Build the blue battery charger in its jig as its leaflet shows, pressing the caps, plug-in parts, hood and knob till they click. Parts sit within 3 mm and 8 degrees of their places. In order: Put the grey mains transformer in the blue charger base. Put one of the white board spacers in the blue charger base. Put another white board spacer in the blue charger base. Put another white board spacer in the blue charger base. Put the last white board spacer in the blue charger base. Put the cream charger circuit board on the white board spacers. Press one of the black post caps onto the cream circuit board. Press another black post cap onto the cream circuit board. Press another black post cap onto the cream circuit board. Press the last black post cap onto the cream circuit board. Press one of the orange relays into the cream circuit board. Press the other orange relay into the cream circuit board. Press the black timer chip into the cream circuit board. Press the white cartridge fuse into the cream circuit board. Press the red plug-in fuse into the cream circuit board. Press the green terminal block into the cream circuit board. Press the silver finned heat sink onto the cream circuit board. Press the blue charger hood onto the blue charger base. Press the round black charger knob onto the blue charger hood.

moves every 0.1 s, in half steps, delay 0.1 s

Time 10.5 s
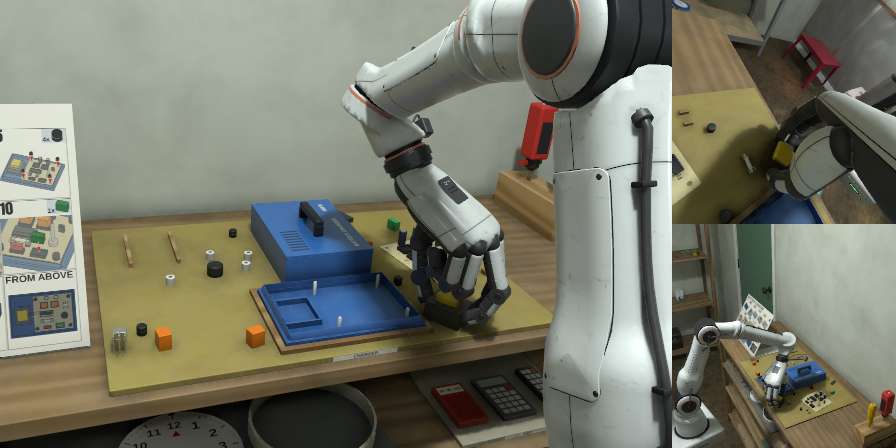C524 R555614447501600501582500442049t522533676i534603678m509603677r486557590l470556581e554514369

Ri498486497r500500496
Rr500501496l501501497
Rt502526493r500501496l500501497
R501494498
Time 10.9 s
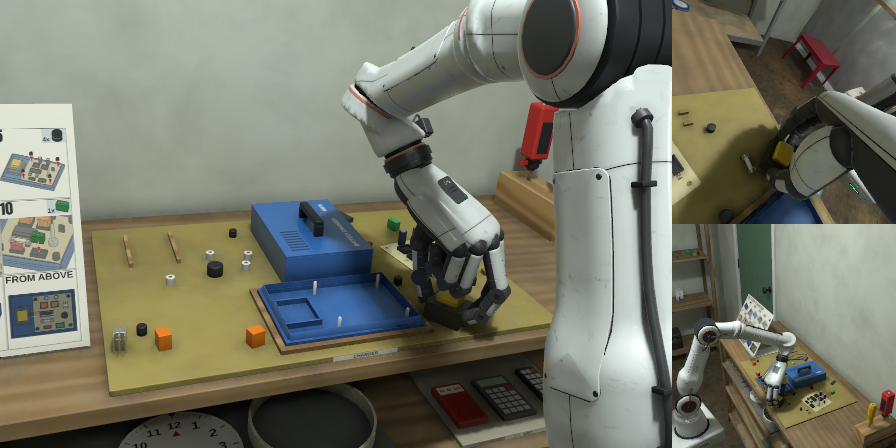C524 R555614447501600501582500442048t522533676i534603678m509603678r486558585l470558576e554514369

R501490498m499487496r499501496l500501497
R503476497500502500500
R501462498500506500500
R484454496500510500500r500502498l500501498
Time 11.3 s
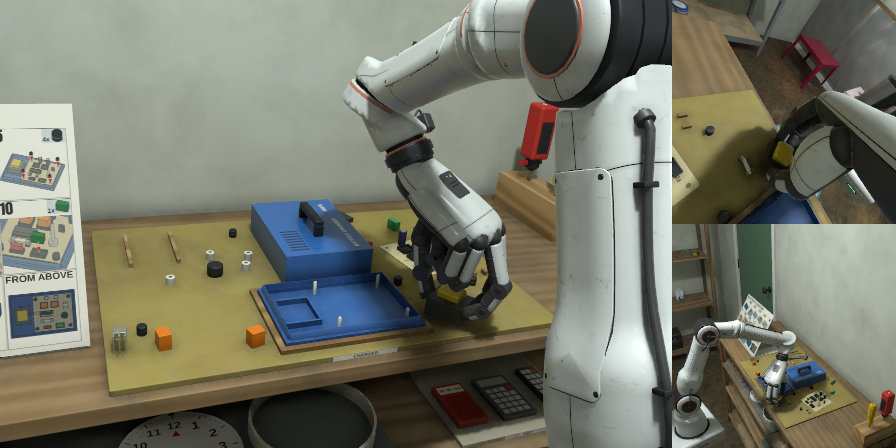C524 R555609447501600501580500440048t522533676i533603678m509603678r486559581l469559573e554514368

R460452493500516500500
R431462491500522500500
R408480488500528500500
R394492485499532502500
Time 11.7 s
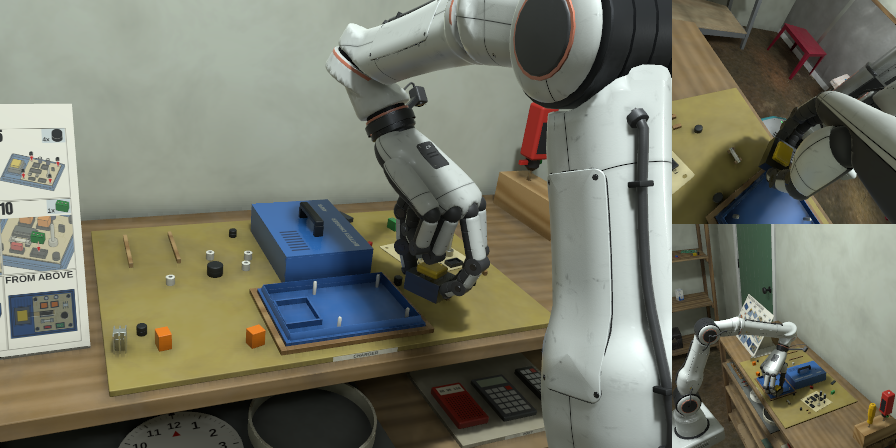C524 R541602445501600501570500428048t522533676i533603678m509603678r486560579l469560572e550515371

R394496485499532502500
R392498484499532502500
R394500485499532504500
R401504485499528504500
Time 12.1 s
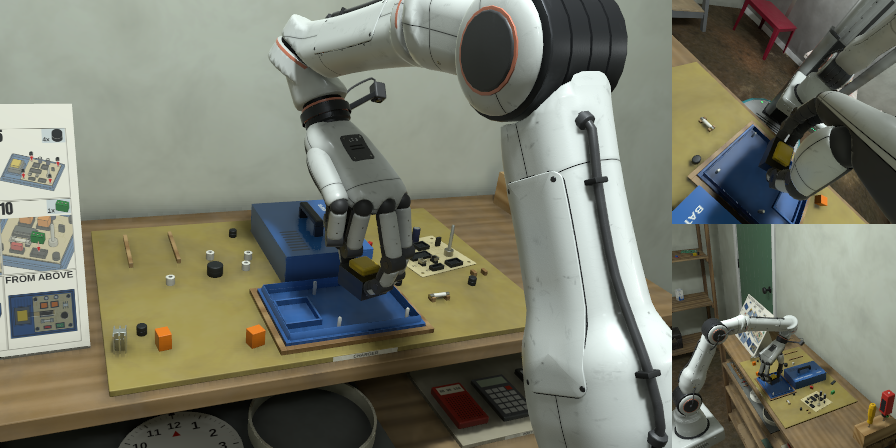C524 R515603442502600500548499412048t522533676i533603678m509603678r486560579l469560572e542520378

R411510487499524504500
R435518490500518504500
R464526495500512504500
R486522497500508504500
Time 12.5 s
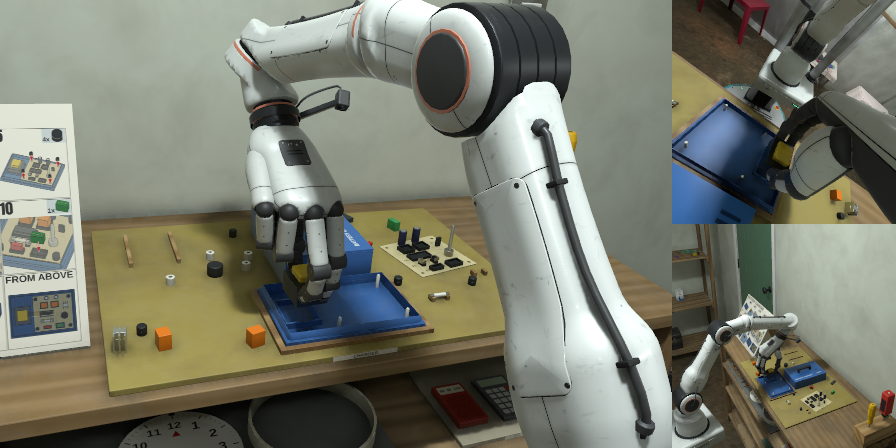C524 R502608440501600500537499407048t522533676i533603678m509603678r486560579l469560572e537525382

hold
hold
hold
hold
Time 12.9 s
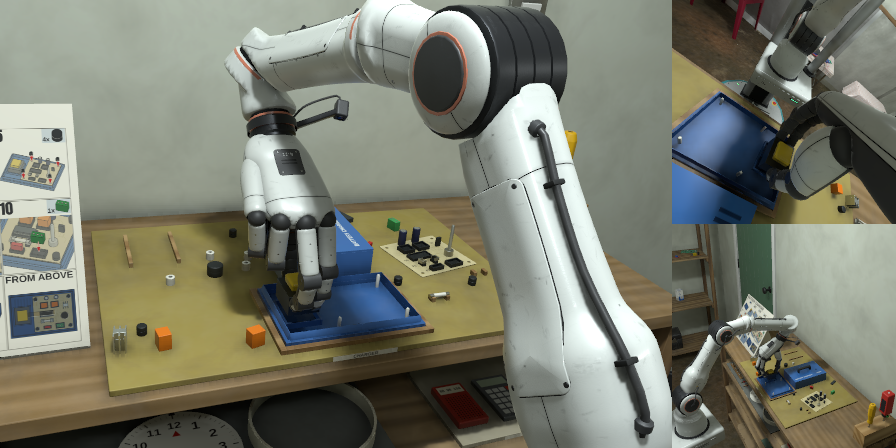C524 R502609440500600500536500407048t522533676i533603678m509603678r486560579l469560572e537525382

R503498499
R503502499
R503506499
R503508499502500501500
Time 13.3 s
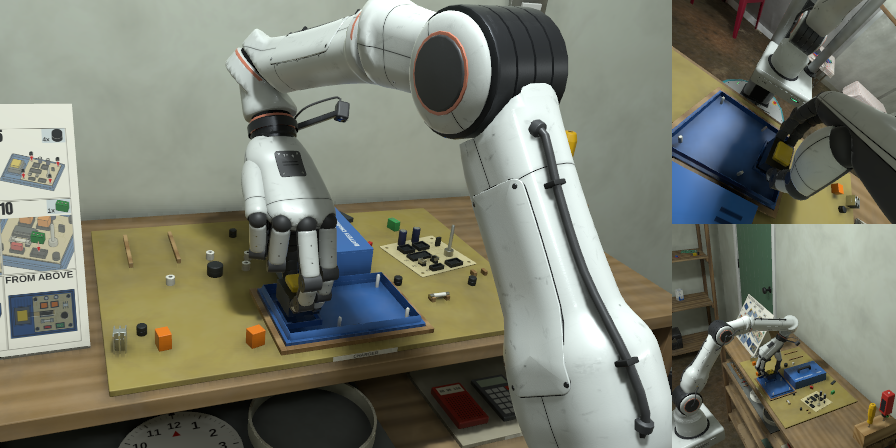C524 R502610440500600500536500407048t522533676i533603678m509603678r486560579l469560572e537525382

R503506499
R501504498
R501504498
R503506499
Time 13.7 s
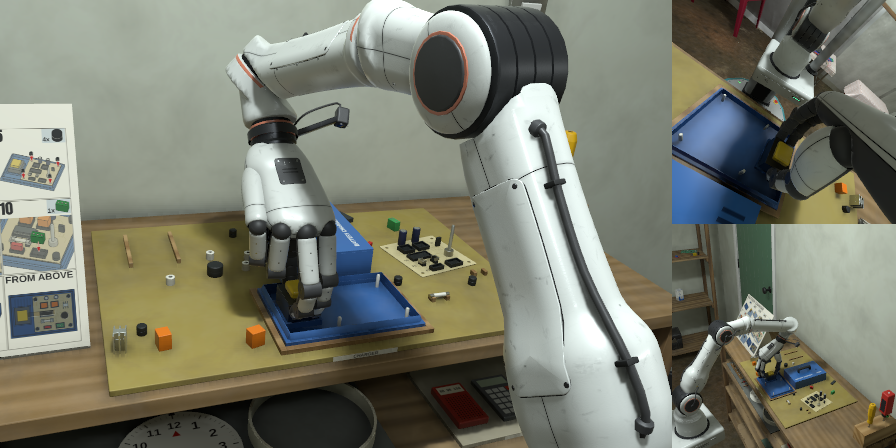C524 R502612440500600501536501407048t522533676i533603678m509603678r486560579l469560572e537525382

R503506499
R503504499
hold
hold
R503496499
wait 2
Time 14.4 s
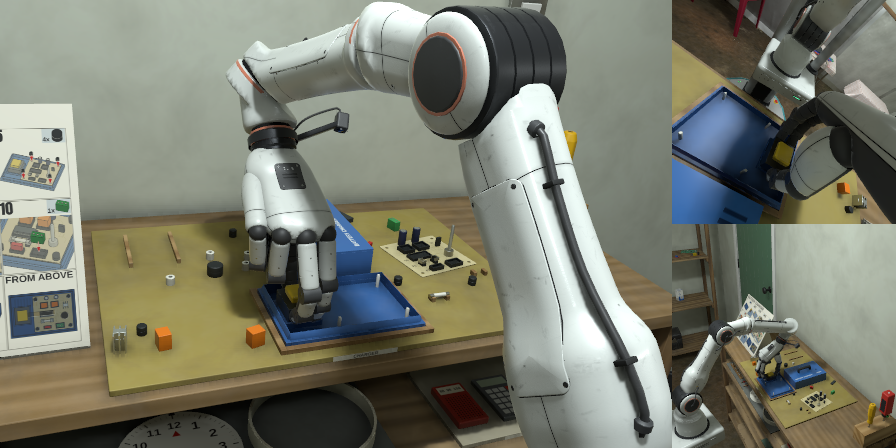C524 R502613440500600501536501407050t521532676i534603678m509603678r486561580l468560572e537525382

hold
Rt501526493r499501500
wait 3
Rt501521495i499489498m500490497
R501500498t500508498i500496499m500496499r501500500l499500500
Rt500499500i500501500m500501500
Rt500499500
R500498500t500499500i500502500m500502500
R500496500t500499500i500502500m500502500r499500500l501500500
R503494499t500494500i500505500m500505500r499499501l501499501
R503492499t500492500i500506500m500506500r499499502l502496504
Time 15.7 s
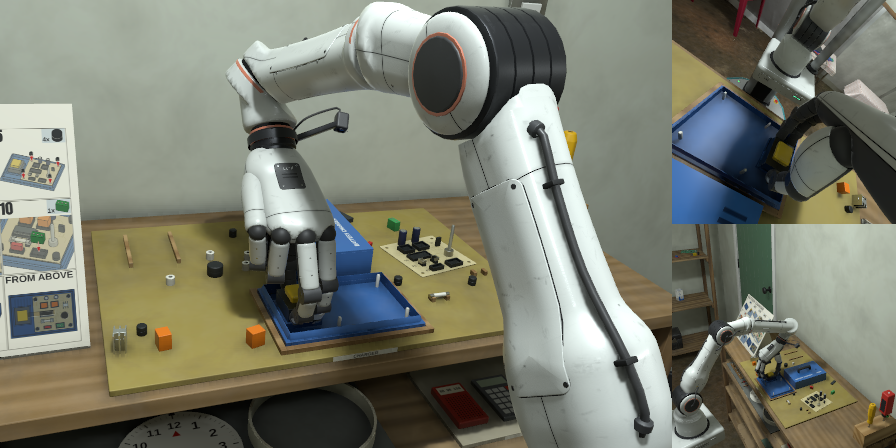C524 R502613440500600501536501407057t522529676i533607678m509607678r486561580l468559572e537525382

R503488499t500494500i500503500m500503500r500497509l502496506
R501482498i500501500r500498506l501498507
R501478498
R501476498r500500503l501499504
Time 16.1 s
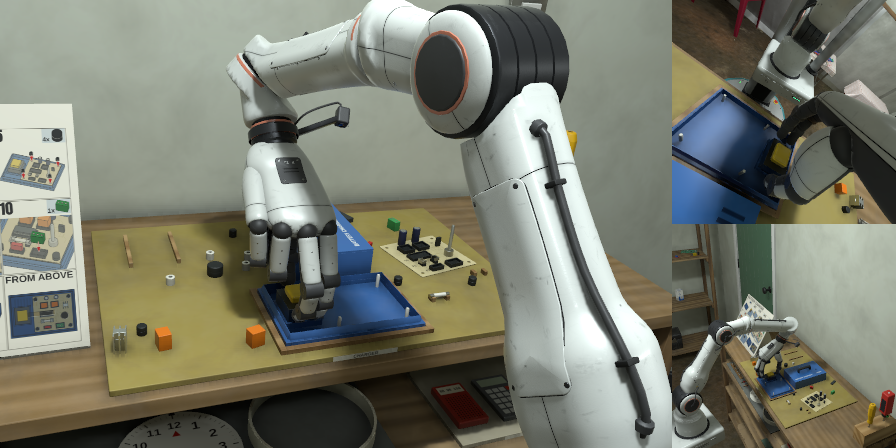C524 R502610440499600501536501407066t521523676i534610678m509610678r486558587l469555579e537524382

Rl501500502
R502494501r500500503l501500503
Rr500500503
Rr500500503l500500502
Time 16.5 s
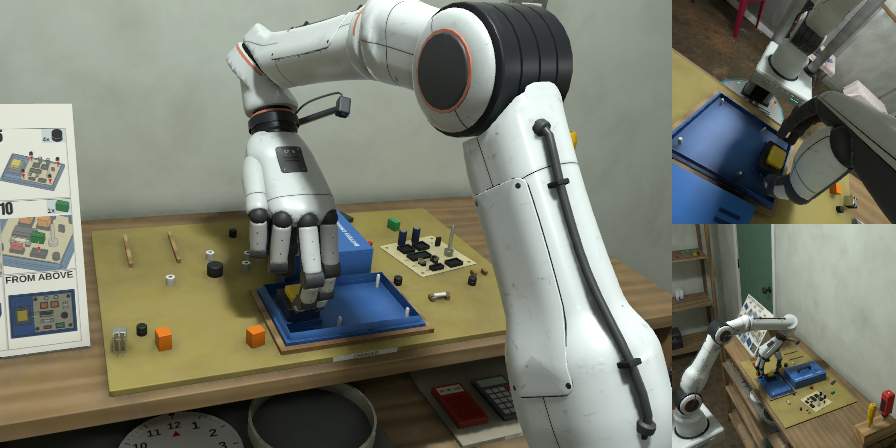C524 R502607440500600501536501407066t521523676i534610678m509610678r486558591l470555583e537524381

hold
Rt500496501i499506501m500494498
Rt500484502i496518502m498471482
Rt500472501i493530501m498460460
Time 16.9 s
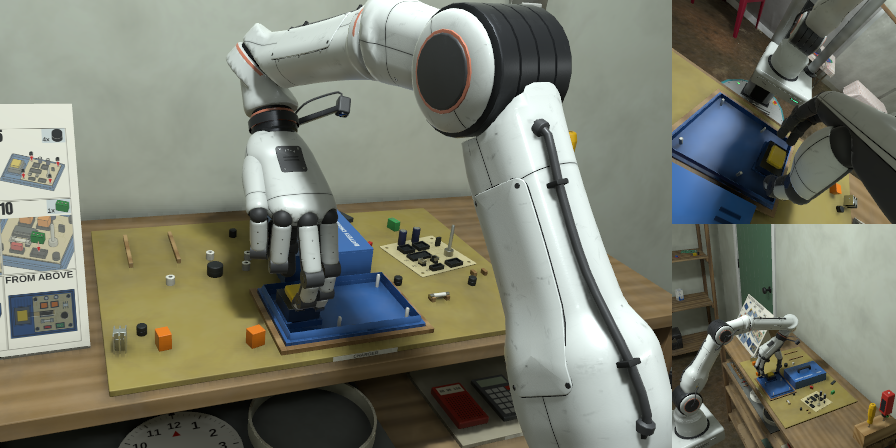C524 R502607440500600501536501407071t521516678i532619679m508597672r486558593l469555584e537524381

Rt500471499i492528498m500464441r500499501
Rt500479497i492517496m501483452
Ri497507497m501497477
Rt501494498i498502499m501499491
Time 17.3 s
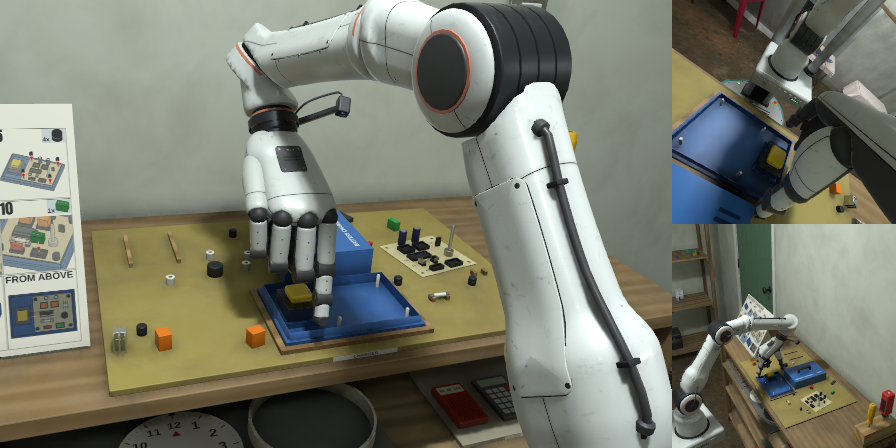C524 R502607440500600501536501407097t521486676i523645678m508563609r486557594l469555584e537524381

Rt501496499
hold
Rm500500499
hold
Rt502500500
hold
Rt501501500
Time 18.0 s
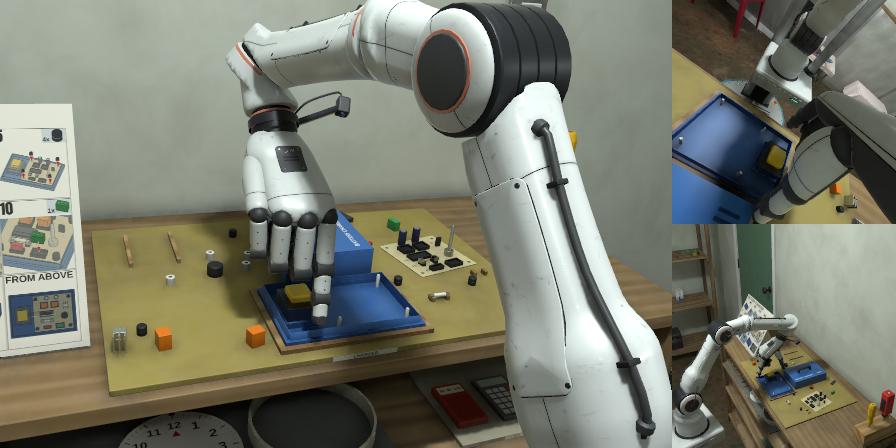C524 R502608440500600501536501407099t522483675i522645677m509562606r486557594l469555584e537524381

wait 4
Rt501501500
hold
Rt501502500
R501496498500498500500t500513503i499495501
R501486498500494500500t499517503i499489501
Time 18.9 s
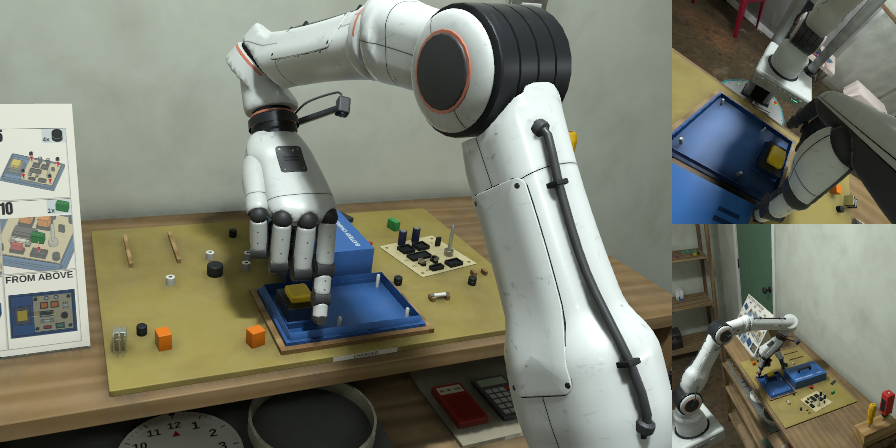C524 R502607440500600501538501407088t522492676i521639679m509562606r486557594l469555584e537524381

R501480498500490500500t499517501i499491500
R500478500500486500500t500511500i500493499
R497482503500482500500t500509499i500493499
R493482506500476500500t500511500i500490500
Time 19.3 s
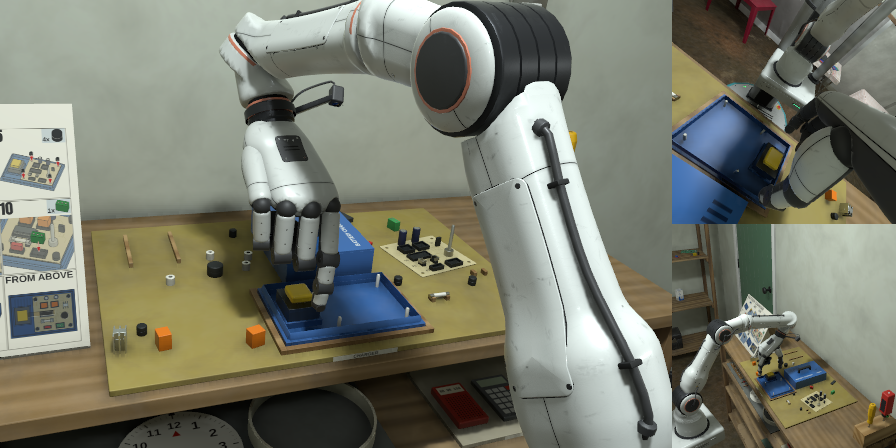C524 R502603441499600501547501411068t521507677i521629678m509562606r486557594l469555584e536524380

R493486508501472498500t500511500i500490500
R492490510501470498500t500510499i500489500
R489492513500468500500t500509494i500489498
R486494514500468500500t500509487i500489490
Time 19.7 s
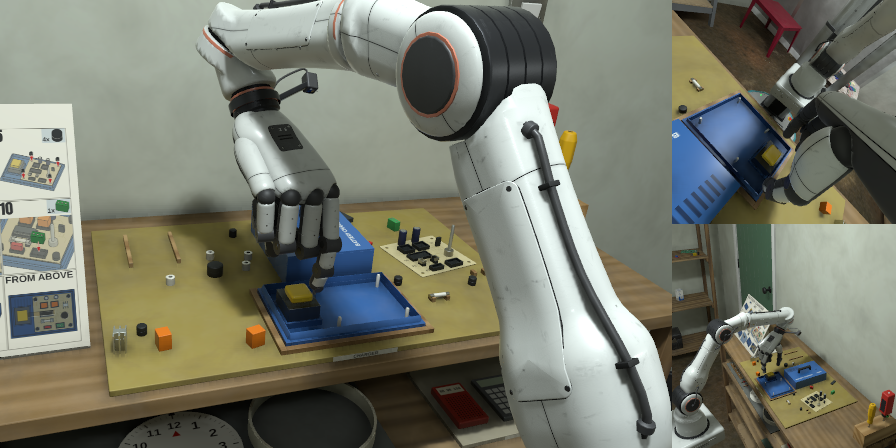C524 R500601443499600500565501424046t521521675i521615678m509562606r486557594l469555584e533525380

R486496514501468498500t501508486i502488481
R489498513501468498500t500503492i502490482
R487498512500468500500t501506491i502490490
R487498512500468500500t502510493i502490497
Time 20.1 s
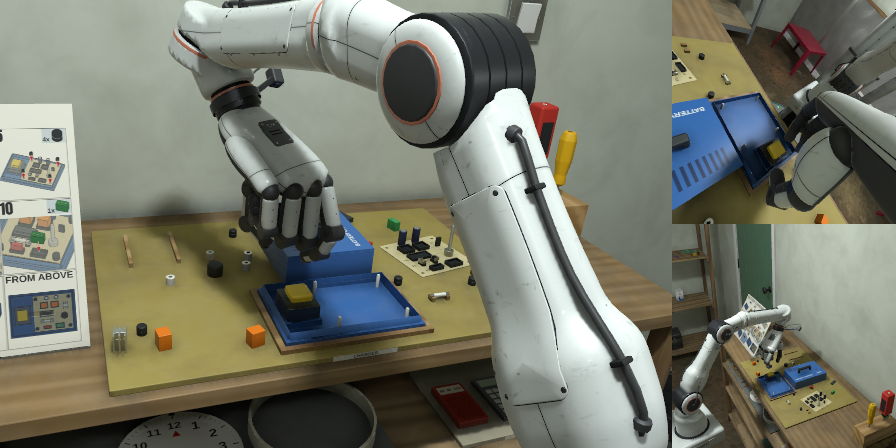C524 R496600447500600499584500445027t523532658i524597657m509562606r486557594l469555584e530527380

R488498515503466499500t502511494i501494499
R489496513502468501500i500495500
R489496513502468501500t500504500i500495500
R489498513502468501500t500502500
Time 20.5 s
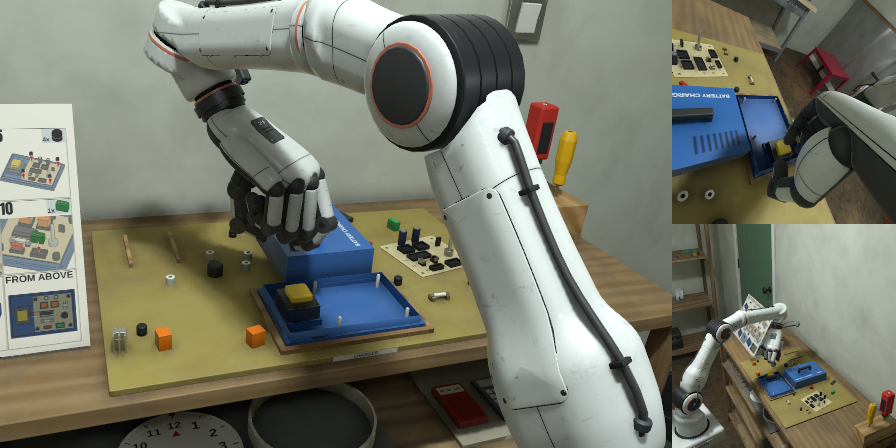C524 R493600450500600500595500468014t524541655i525590657m509562606r486557594l469555584e528527378

R487498512502468501500
R489498513502468501500t500502500
R489498513500468500500t500499500
R489498513500468500500t500501499i500496498m500500498r500500498l501501499
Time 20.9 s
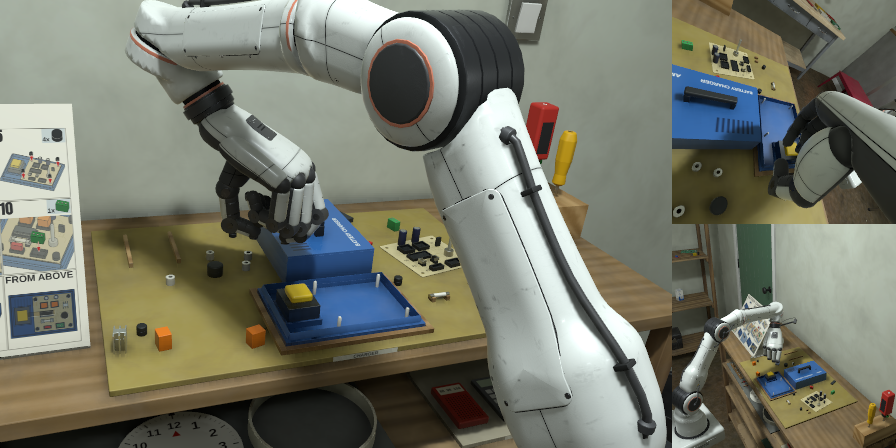C524 R490600453500600499599500489012t524543655i525589657m509562606r486557594l469555584e527526376

R489498513502468501500t500499500i500499500m500501500r500501500l501500500
R488496510502466501500t500503499i500498499m500501500r500500499
R488496510502468501500t500502501i500501501m500500501r500500501l500500501
R489498513502468501500m500500501
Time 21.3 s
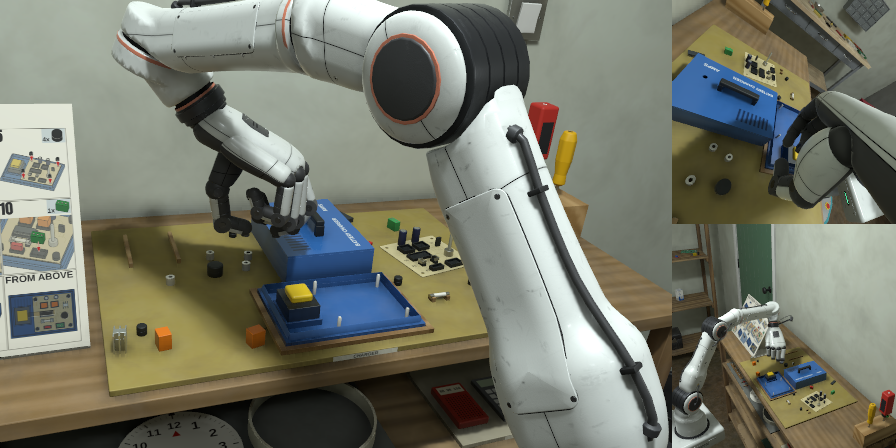C524 R487600455501600499599499515010t524544654i525588656m509562605r486557593l470555584e527524373

R488498515502468501500
R488496515502466501500
R488496515501468503500
R486498514501468503500
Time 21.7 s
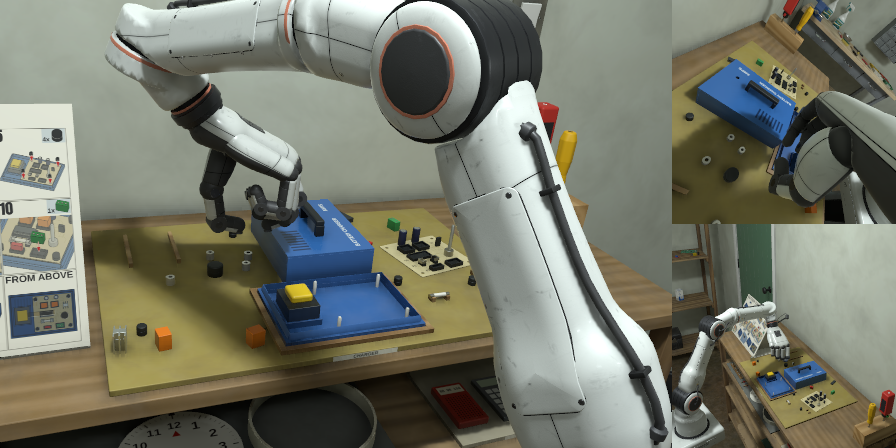C524 R484600459501600499592500539010t524544655i525589657m509562605r486557594l470555585e529522370

R486498514502468501500
R485498516502468501500
R485498518501468503500
R484496520501470503500
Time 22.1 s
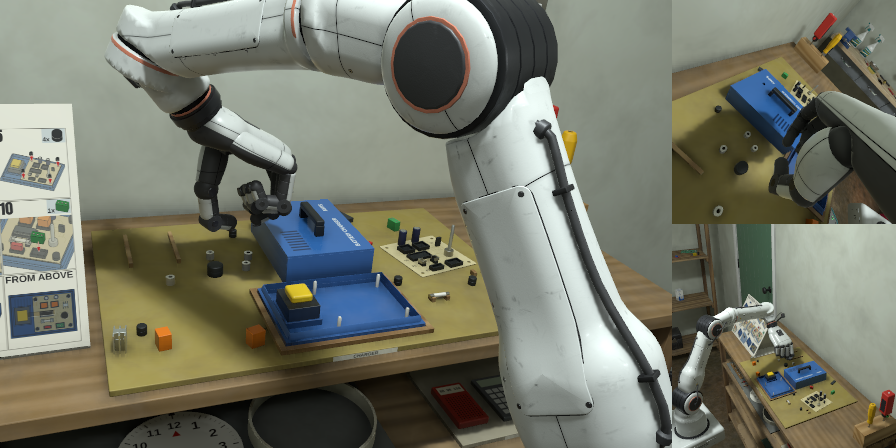C524 R480600463501600499578500563010t524545655i525589657m509562605r486557594l470555585e531520368

R478500524501476503500
R469504535
R463510540502496501500
R464516538
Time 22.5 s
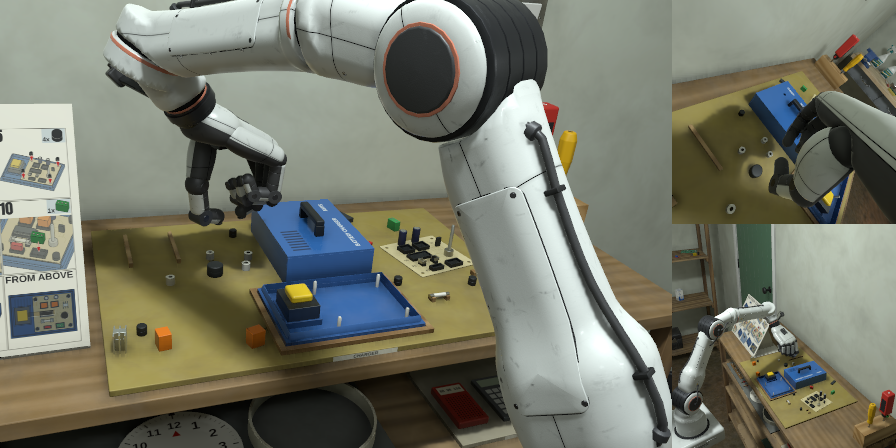C524 R472602471501600499572500569010t524545655i525589657m509562605r486557594l470555585e527524372

R471524530
R481534521
R488538515
R495534509501500503500
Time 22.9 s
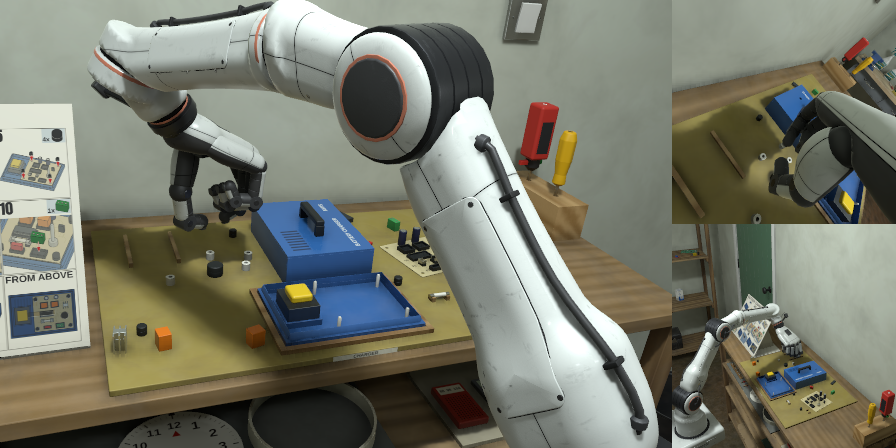C524 R468610475501600500572500569010t524545655i525589657m509562605r486557594l470555585e521530377

R499528504
R500526500
R500518500
R503508499
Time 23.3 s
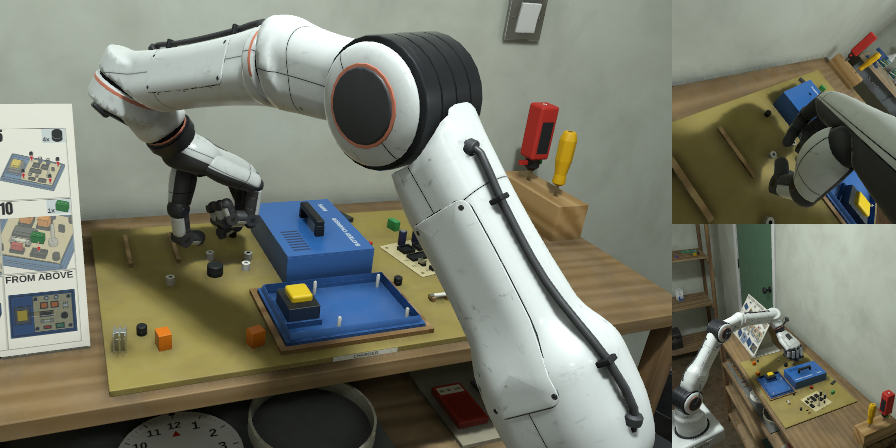C524 R468615476500600500572500569010t524545655i525589657m509562605r486557594l470555585e520531378

R503500499
hold
hold
R502500501t500501499i500498499
R503504503t500503498i500496498m500500498r500500498l501500498
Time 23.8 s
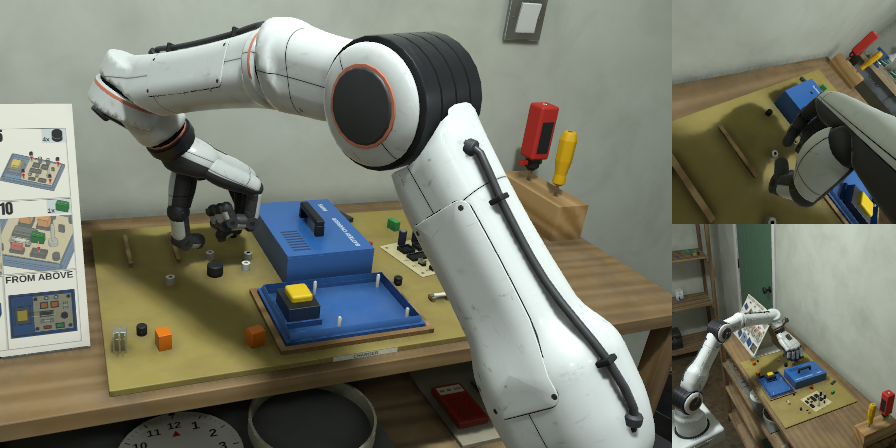C524 R468615476500600500572500569009t524545655i525589657m509562605r486557594l470555585e520531378

R503508503502502501500t500500499i500499499m500500501r499500500l501500500
R503508503t500502499i500498499m500500499r500500499l500500499
R503508503t501504499i501496499m500500496r500501496l500501497
R503508503t501505499i501495498r500500496l501501496
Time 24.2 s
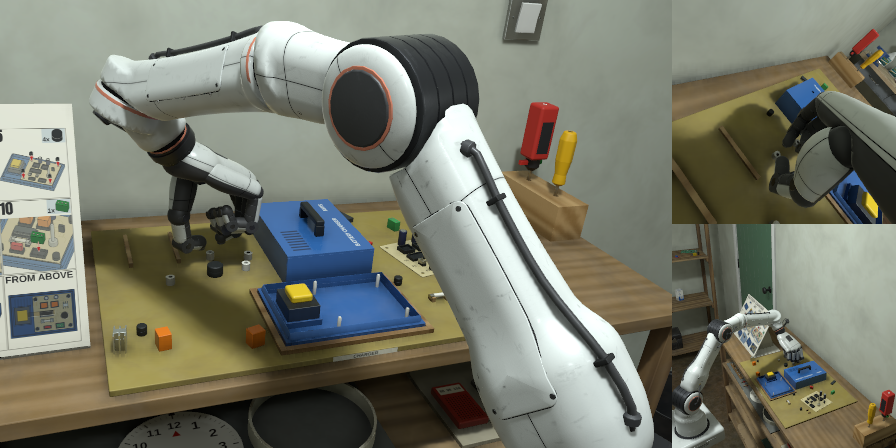C524 R468617477500600501573500569003t525549653i526584655m509561601r486558590l470556582e520532379

R504510501t500499501i500501501m500500503r500500502l501500502
R502510501i499503502m500500503r500500503l500500503
R503510499m500500503r500500503l500500503
R501508498502502501500t500499501m500501502l500499501
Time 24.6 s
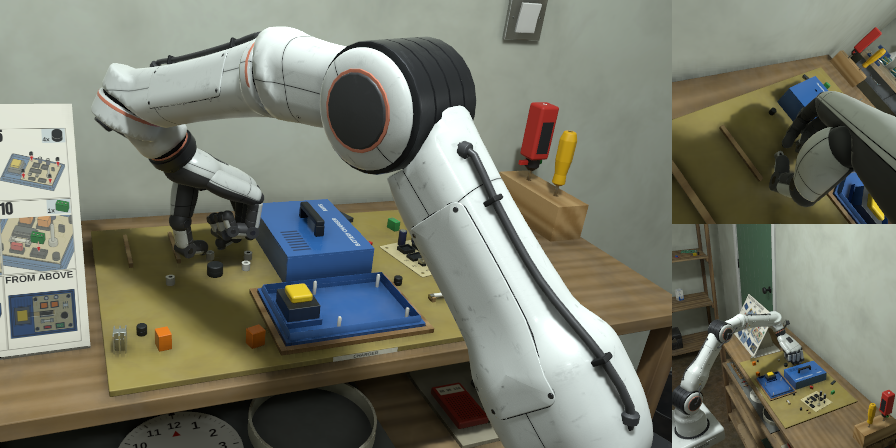C524 R468620477500600501573500568006t524547654i525587657m509561604r486557593l470556584e520532380

R501508498
R503508499
R503506499
hold
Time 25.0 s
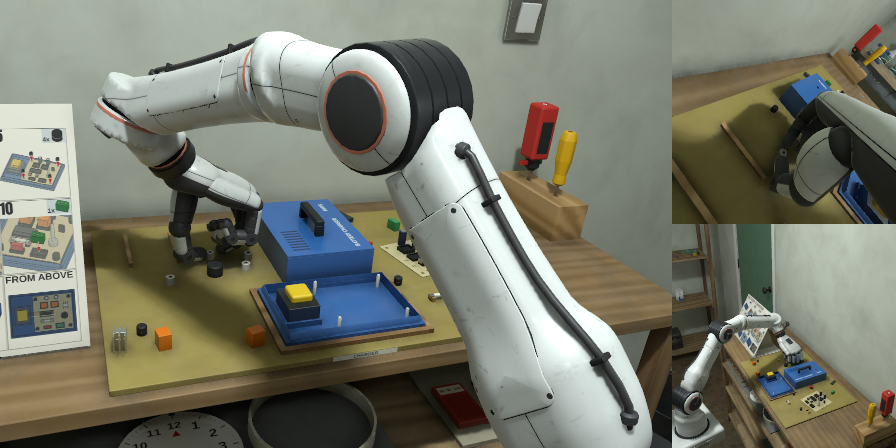C524 R468622477500600501573499568007t524547655i525587657m509562606r486557593l469555585e519533380

hold
Rt500502500i500498500
Rt500506500i501495500
Rt500505500i501495500
Rt500504500i501494500
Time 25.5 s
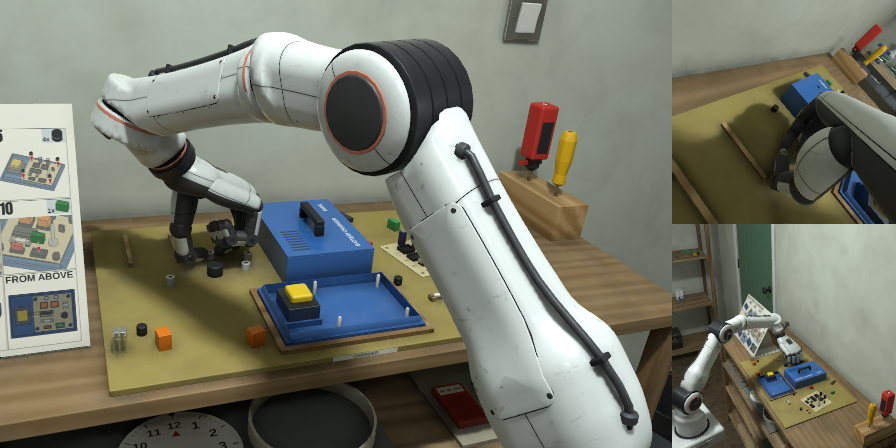C524 R468622477500600501573499568000t525551655i526583657m509562606r486557593l469555585e519533380

R502498501t500498500i500499500
Rt500500498i500498498m500500499r500500499l501501499
Rt500503497i500496497m500500495r500501496l501501497
Rt501506497i501495497r500500496l501501496
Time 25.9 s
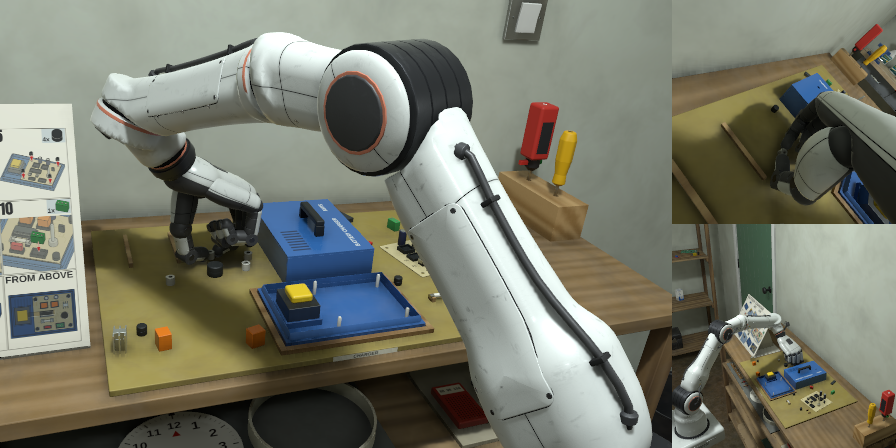C524 R468622477500600501573499568000t524551653i526581656m509562602r486558591l470556582e519533380

Rm500500495r500500496l501501496
Rt501505499m500500496r500500496l501501496
Rm500500496r500501496l501501497
Rm500500496r500501496l500501497
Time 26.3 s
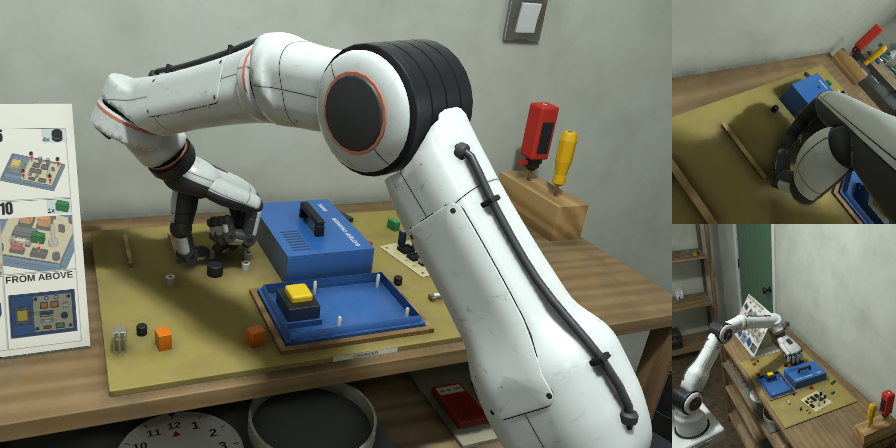C524 R468622477500600501573499568000t525552654i526581656m509562597r486558586l470557578e519533380

Ri500495498m500500496r500501496l500501497
Rm500500496r500501496l500501497
R503494499m500500496r499501496l500501497
R503488499m500501496r499501497l500501497
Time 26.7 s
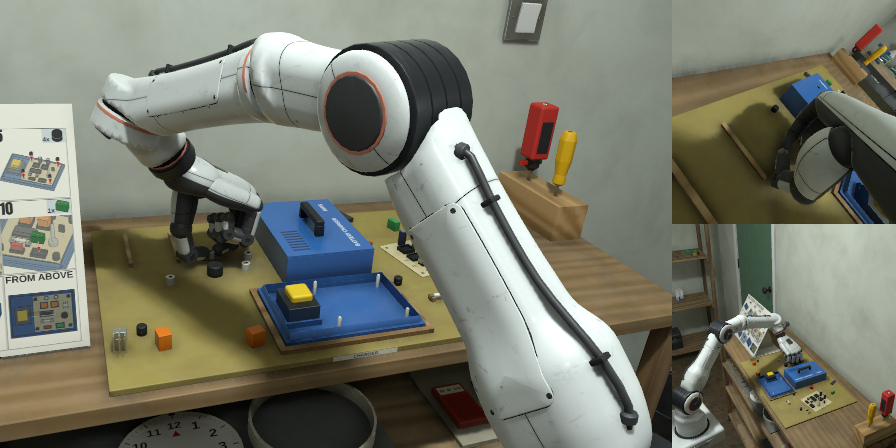C524 R468622477500600501573499568000t525552654i526580656m509562592r486559581l469559574e519533380

R503476499
R503466499500502500500m500501498r500502499
R503450497500506500500
R506438496500510500500
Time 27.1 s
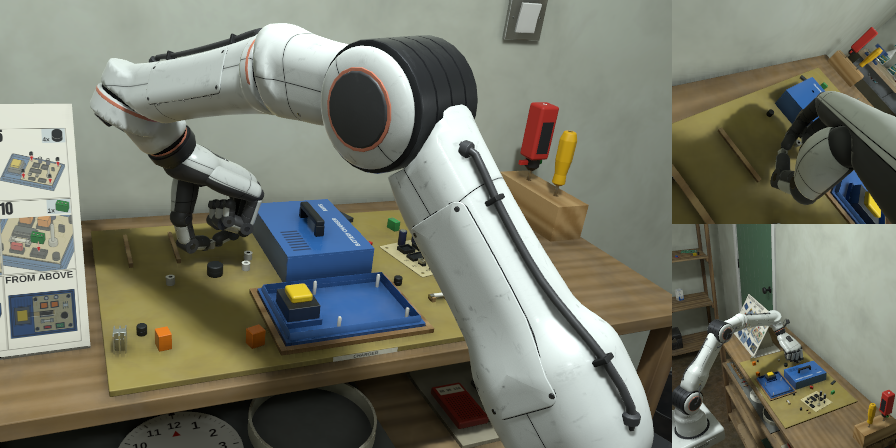C524 R468613477500600502575499566000t525552654i526580656m509564589r486560580l469559572e520532379

R527438485498512499500
R556446470498516499500
R576464458500518500500
R584482453498518499500
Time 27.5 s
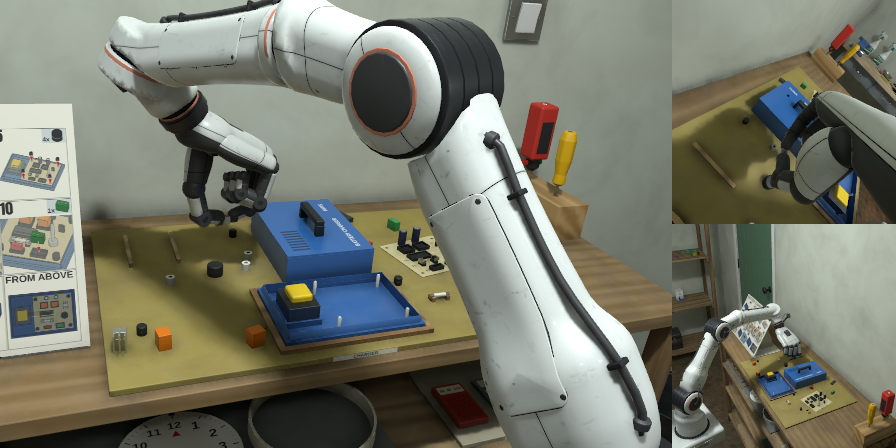C524 R480603470499600502583500556000t525552654i526580656m509564589r486560580l469559572e527525374

R587496452496518499500
R587500452498518499500
R587504452499518497500
R588510450497518497500
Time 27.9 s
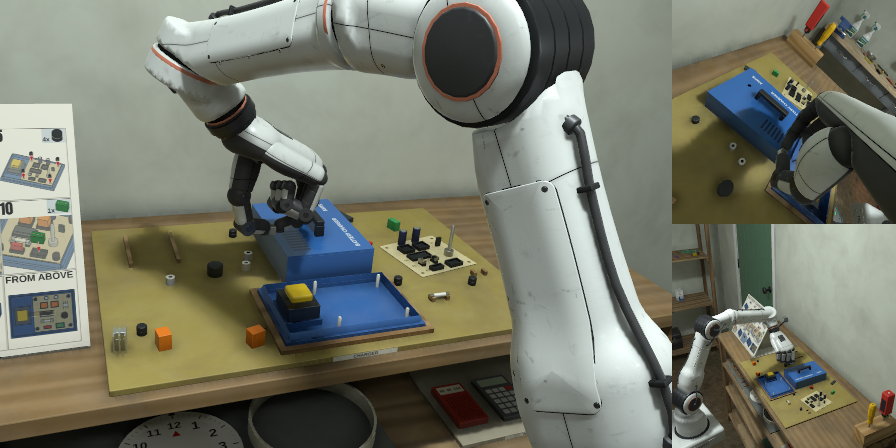C524 R499603460499600502589500545000t525552654i526580656m509564589r486560580l469559572e538516365

R571526459497516497500
R555540469497512497500
R534544483497510497500
R514538492
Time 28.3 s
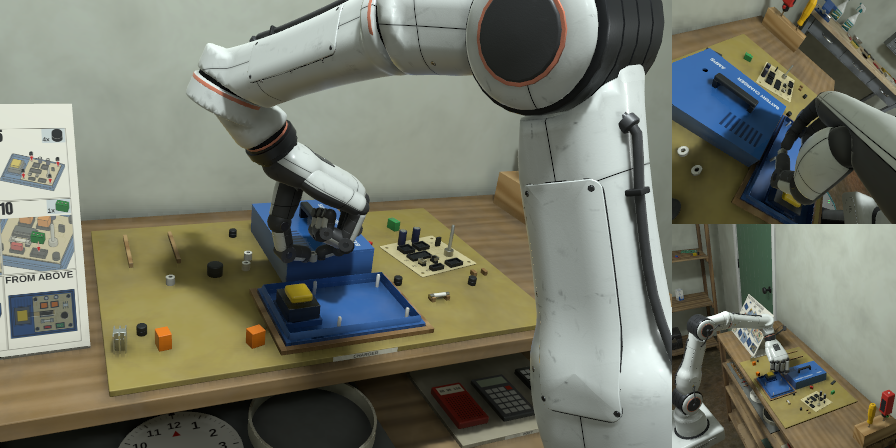C524 R508610455500600501593500538000t525552654i526580656m509564589r486561580l469559572e543514362

R504524495498504499500
hold
hold
hold
hold
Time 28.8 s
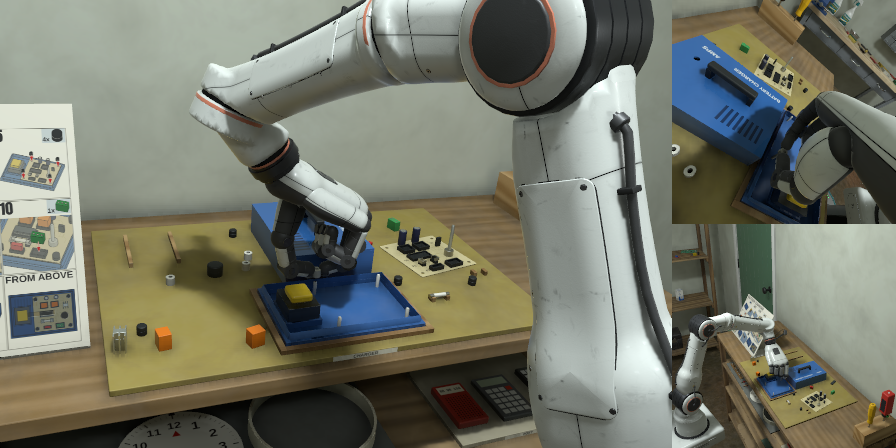C524 R509614454500600500593500536000t525552654i526580656m509564589r486561580l469559572e542514363

R502502501502500501500
R500508500503502503500
R501510498
R503508499
R503508499
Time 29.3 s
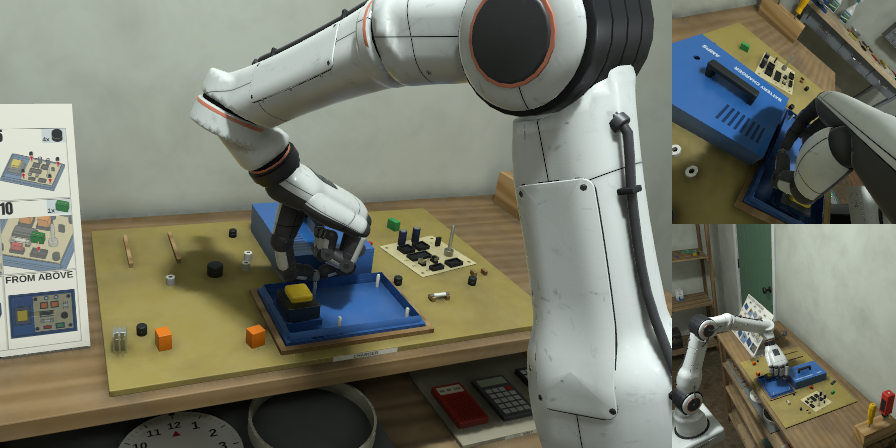C524 R508615454499600501594501535000t525552654i526580656m509564589r486561580l469559572e542514363

R503510499
R501510498
R501510498
R503510499
